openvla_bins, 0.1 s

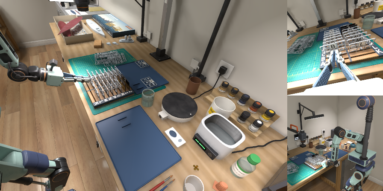R -323 -89 788, 73 4 68, 53 59 -61, 3. Base. Camera 1338, 6 -73 -68

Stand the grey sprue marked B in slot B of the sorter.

128 129 129 128 130 127 0 128 128 128
